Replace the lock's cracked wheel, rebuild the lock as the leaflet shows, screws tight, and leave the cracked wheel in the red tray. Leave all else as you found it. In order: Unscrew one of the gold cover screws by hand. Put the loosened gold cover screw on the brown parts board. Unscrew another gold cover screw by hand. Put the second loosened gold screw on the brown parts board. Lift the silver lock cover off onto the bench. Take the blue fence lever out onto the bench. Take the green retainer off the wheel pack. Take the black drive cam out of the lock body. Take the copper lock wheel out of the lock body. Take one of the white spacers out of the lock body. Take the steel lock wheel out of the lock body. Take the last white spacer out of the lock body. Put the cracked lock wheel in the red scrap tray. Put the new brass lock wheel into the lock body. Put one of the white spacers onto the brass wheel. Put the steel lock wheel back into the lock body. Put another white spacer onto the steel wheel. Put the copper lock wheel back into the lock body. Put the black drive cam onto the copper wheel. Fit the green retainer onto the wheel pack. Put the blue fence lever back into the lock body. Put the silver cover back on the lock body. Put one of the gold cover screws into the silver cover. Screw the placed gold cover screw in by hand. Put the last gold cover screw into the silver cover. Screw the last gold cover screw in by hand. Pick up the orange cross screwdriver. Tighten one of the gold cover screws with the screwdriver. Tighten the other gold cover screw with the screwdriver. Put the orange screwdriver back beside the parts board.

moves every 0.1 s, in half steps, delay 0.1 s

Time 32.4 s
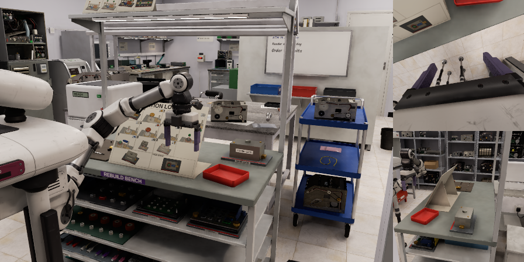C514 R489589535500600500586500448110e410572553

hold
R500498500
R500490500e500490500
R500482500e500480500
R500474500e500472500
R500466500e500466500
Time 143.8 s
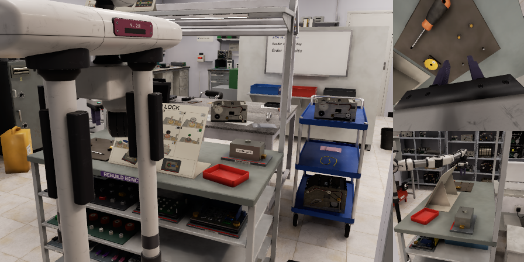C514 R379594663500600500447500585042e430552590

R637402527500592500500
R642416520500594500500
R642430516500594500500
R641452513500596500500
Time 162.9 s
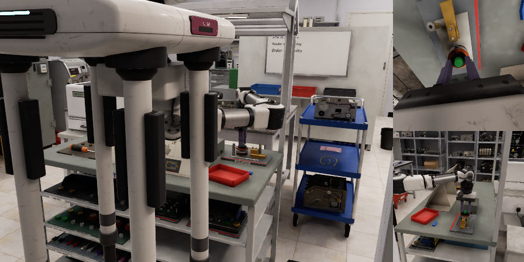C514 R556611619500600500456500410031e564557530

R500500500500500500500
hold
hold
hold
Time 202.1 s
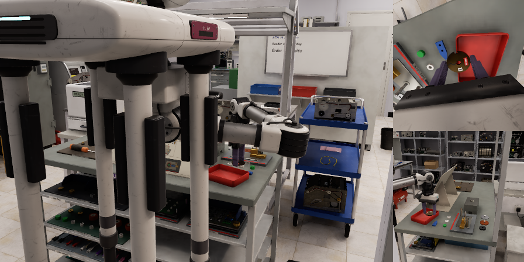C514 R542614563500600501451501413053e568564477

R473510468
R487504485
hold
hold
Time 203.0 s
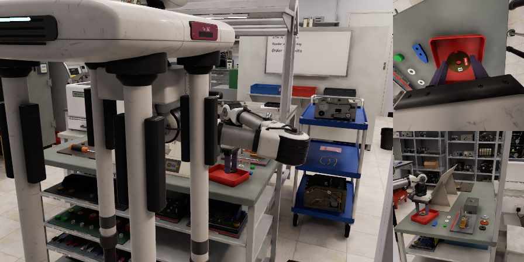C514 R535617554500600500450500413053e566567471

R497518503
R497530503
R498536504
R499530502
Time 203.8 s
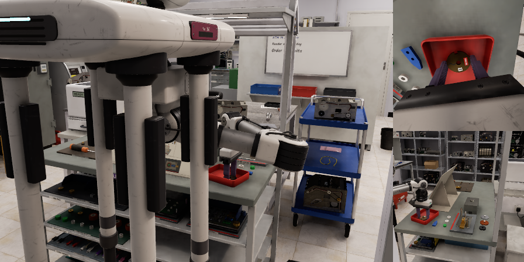C514 R535626555500600500450500413053e565571471

hold
hold
hold
hold
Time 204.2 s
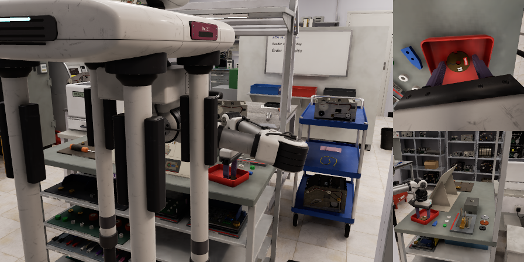C514 R535626555500600500450500413063e565572470

R500496500
R500486500
R500470500e504478502
R500456500
R500444500
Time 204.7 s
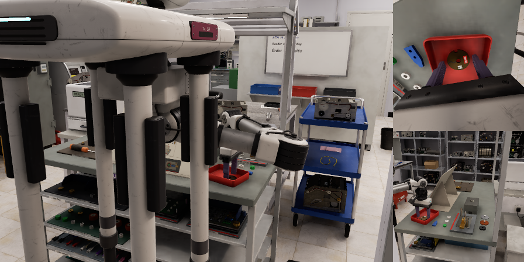C514 R535623555500600500450500413063e565570471

R501434498500500500506
R508428488e500452489
R519426473498498499500e495424467
R534428449500494500500
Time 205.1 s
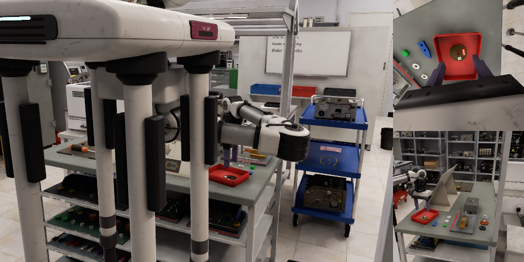C514 R536608554500600501450500413069e566562470

R548432427500492500500e457440406
R553442416499492502500e443442393
R551450420499492502500e442464406
R538466440500494500500e453474435
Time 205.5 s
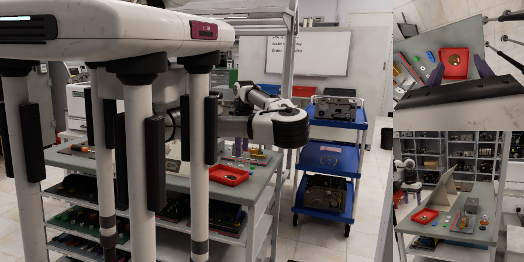C514 R545594540500600501454501411069e558548451

R525480465498496499500e467464461
R511490485e484472486
R504498495e495486498
Re499498497
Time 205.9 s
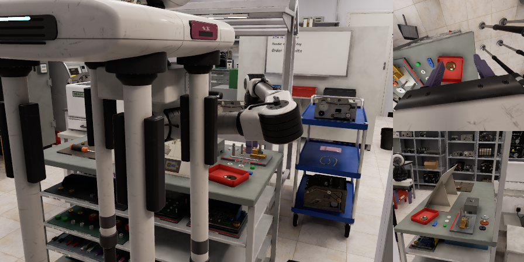C514 R550588531500600500458500409069e550542442

hold
hold
B500501500
B500503500
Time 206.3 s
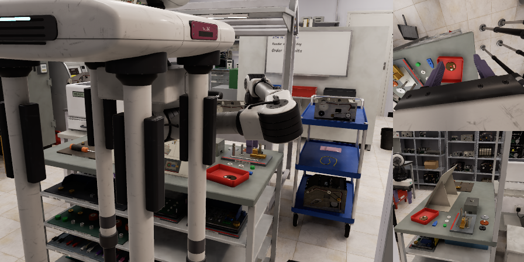C514 R551588530500600500458500409069e550542441

B500506500
B500508500
B500510500
B499512500
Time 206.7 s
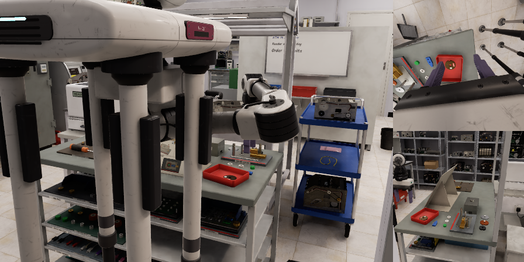C514 R548588532500600500458500409069e548542442

B499515500
B500517500
B500519500
B499520500
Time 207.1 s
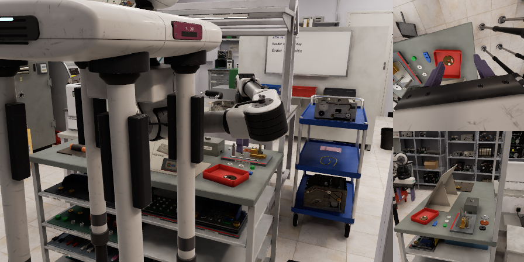C514 R542588534500600500458500409069e542542445

B499522500
B500525500
B500527500
B499528500
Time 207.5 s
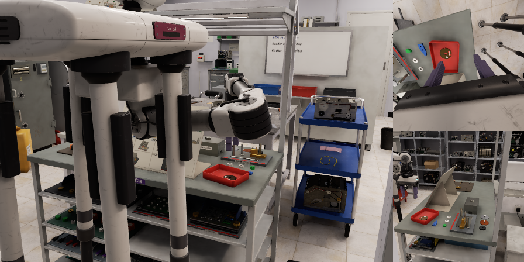C514 R532588538500600500458500409069e533542449

B499530500
B499532500
B499533500
B499535500
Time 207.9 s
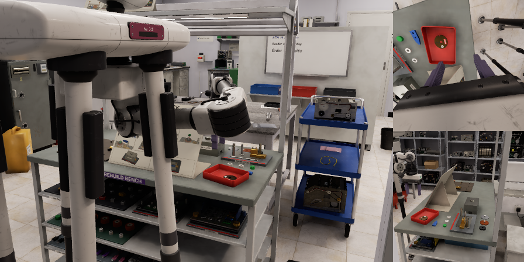C514 R520588543500600500458500409069e521542454

B499536500
B499538500
B499539500
B499540500
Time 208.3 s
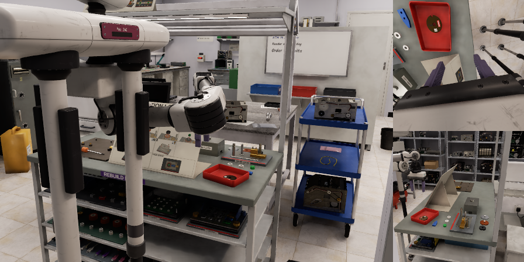C514 R505588550500600500458500409069e506542460

B499541500
B499542500
B499543500
B499544500
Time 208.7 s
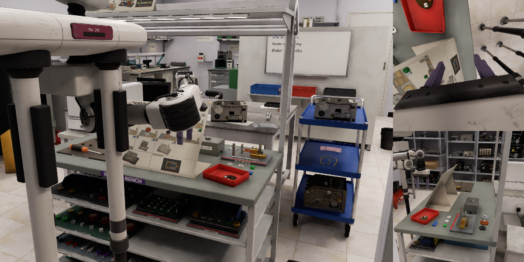C514 R488588557500600500458500409069e489542467

B499544500
B499545501
B499545501
B499546500
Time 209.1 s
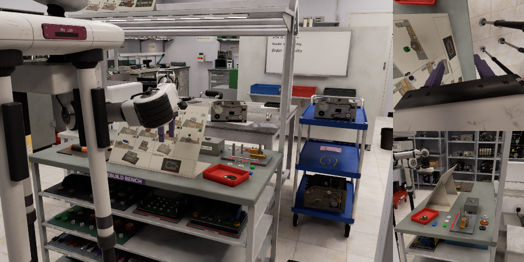C514 R470588565500600500458500409069e471542475

B499546500
B499546500
B499546500
B499545500
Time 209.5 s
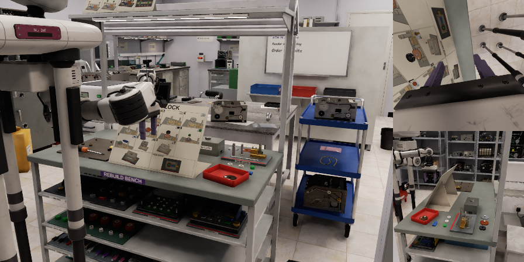C514 R451588573500600500458500409069e453542483

B499545500
B499545500
B499545500
B499544500
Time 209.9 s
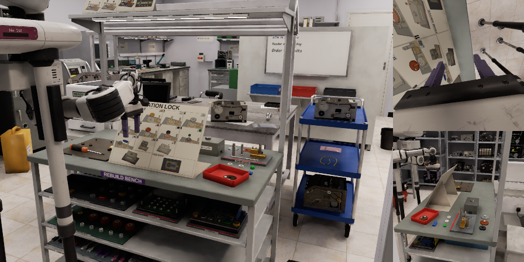C514 R433588580500600500458500409069e434542490

B499543500
R500500500 B499542500
B499542500
B499541500
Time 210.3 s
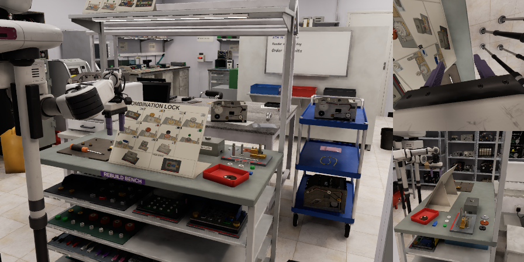C514 R415588588500600500458500409069e417542498

B499540500
B499538500
B499537500
B499535500
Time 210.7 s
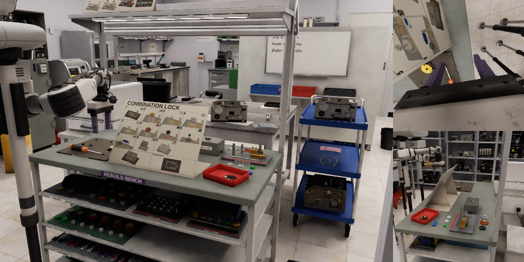C514 R399588595500600500458500409069e401542505

B499534500
B499533500
B499531500
B499529500
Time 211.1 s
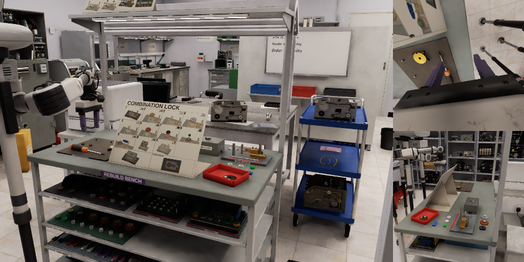C514 R386588600500600500458500409069e387542511

B499527500
B499525500
B500524500
B500522500
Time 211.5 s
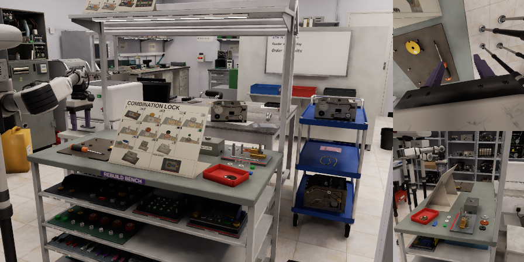C514 R375588605500600500458500409069e375542515

R500500500 B500520500
B499517500
B499515500
B500513500
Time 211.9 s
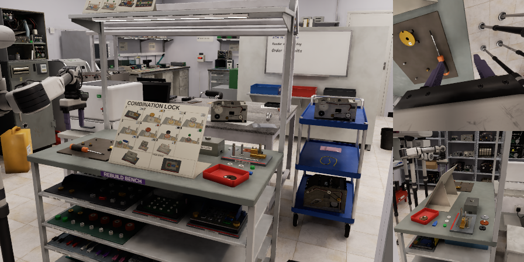C514 R367588608500600500458500409069e367542519

B500511500
B500509500
B500507500
B500504500
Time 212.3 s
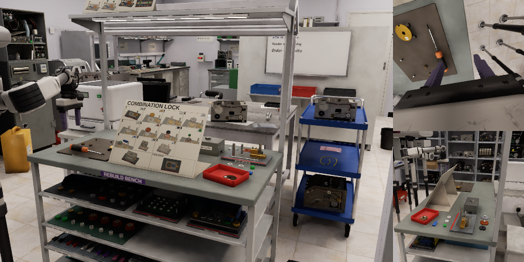C514 R363588610500600500458500409069e363542521

hold
hold
hold
hold
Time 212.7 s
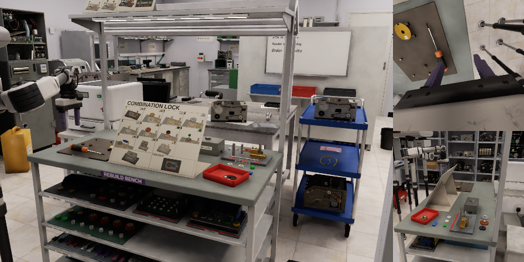C514 R362588610500600500458500409069e362542521

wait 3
R502500501
R509504509
R522510519
R543522535
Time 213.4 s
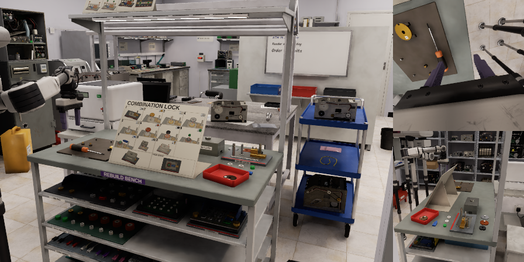C514 R363588611500600500458500409069e362542522

R561536550
R576550561
R585560569e541524565
R589566571e539526570
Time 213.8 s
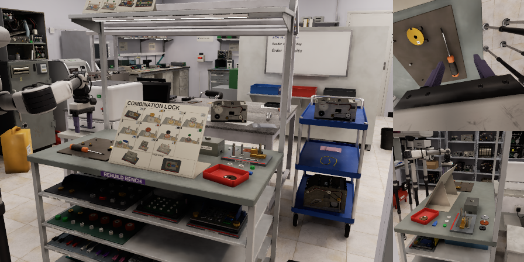C514 R376596621499600500458500409069e370546532

R589564571e535530573
R580556565e529528568
R570542558
R552526541
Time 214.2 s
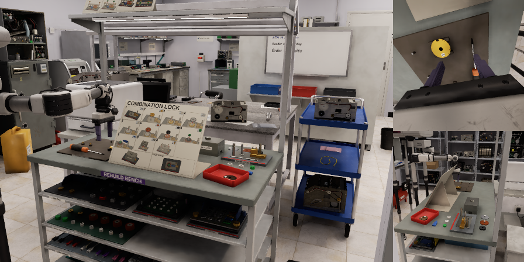C514 R394609636499600500458499409069e377551548

R532514526
R515506511501498498500
hold
hold
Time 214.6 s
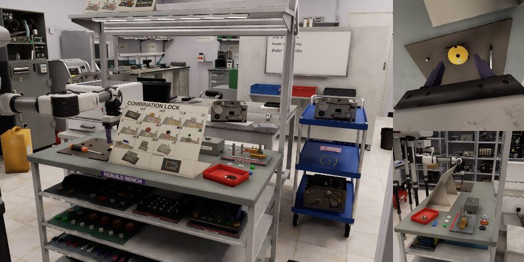C514 R402613642499600500458499409069e380554555

hold
hold
R500508500
R503518499
R503530499500502500500
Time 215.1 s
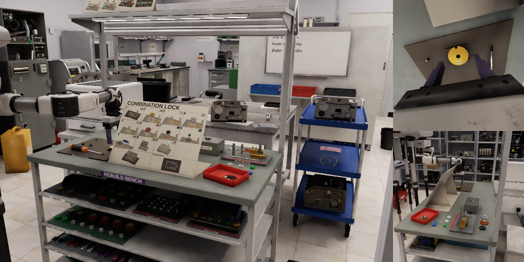C514 R402615642500600500458500409069e380554555

R503536499
R503530499
R502520501e500504500
R500512500
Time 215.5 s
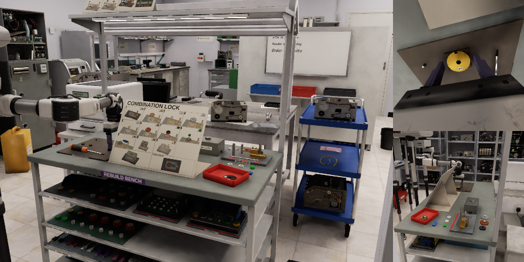C514 R403621641500600500458500409069e380558555

R500504500500500500460
R500502500500500500460
R500500500500500500460
hold
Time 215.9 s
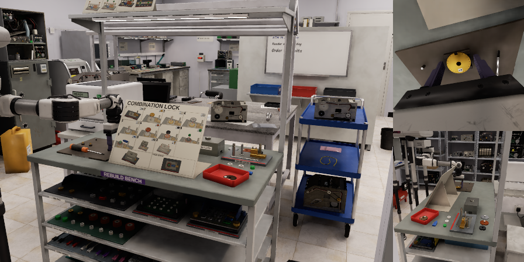C514 R403622641500600500458500409069e380558555

R500500500500500500460
R500500500500500500460
R500500500500500500490
R500500500500500500490
R500500500500500500490
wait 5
R500492500
R500480500
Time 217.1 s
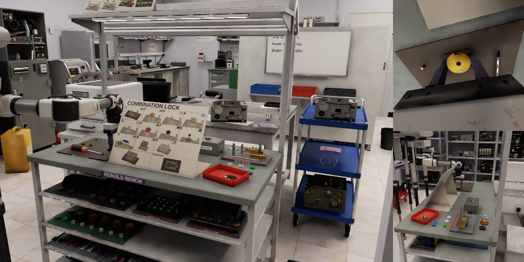C514 R403622641500600500458500409053e380558555

R500460500
R499444502
R494430513e501458512
R487418529
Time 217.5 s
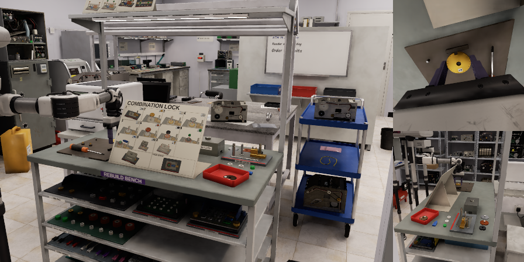C514 R403613642500600500458500409053e380555555

R475410559
R467410584
R457412606e504452598
R452416616501502498500e496448610
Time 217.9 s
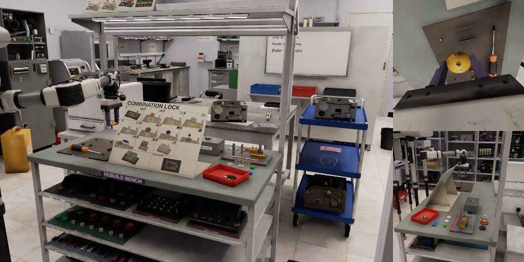C514 R397593656500600500458499409053e381545566

R450424620e487454615
R452438616e480466616
R455456609e476478607
R460474594e473486593
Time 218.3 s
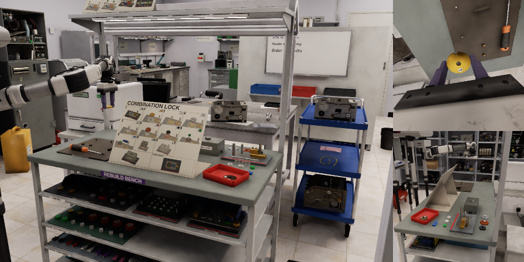C514 R387578682500600500457500410053e379535592

R472488566
R485496539
R494500517
hold
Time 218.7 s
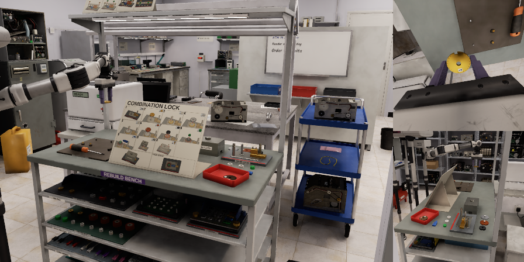C514 R381575695500600500457500410053e374534607

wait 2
R500500500
B500498500
B500496500
B500493500
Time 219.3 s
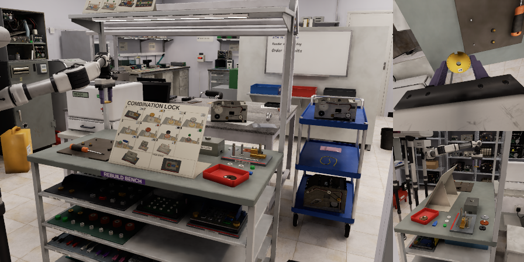C514 R381576696500600500457500410053e374534608

B500491500
B500489500
B500487500
B501484500
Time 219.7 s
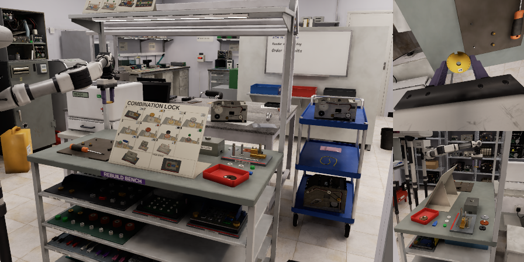C514 R385576694500600500457500410053e378534606

B501482500
B500480500
B500478500
B500476500
